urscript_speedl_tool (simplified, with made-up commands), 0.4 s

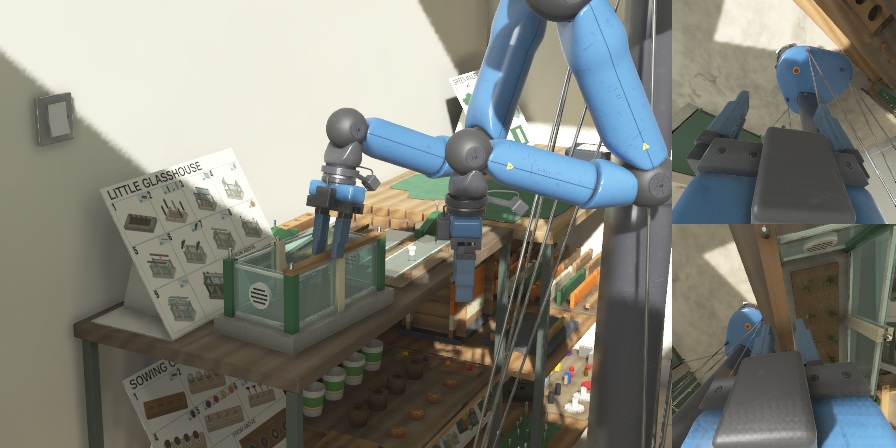R -10 578 1835, -14 97 -21, -82 0 58, 32. L 215 579 1655, 0 100 0, 8 0 100, 94. Base. Camera 734, 0 28 96, 100 -1 0

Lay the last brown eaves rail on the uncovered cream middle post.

right: speedl(in_tool([-0.003, 0.005, -0.074, 0.00, 0.00, 0.00]), a=5)
right: rq_move(169)
left: speedl(in_tool([0.000, 0.000, 0.000, 0.00, 0.00, 0.00]), a=5)
left: rq_move(0)
set_base([0.000, 0.000, 0.000])
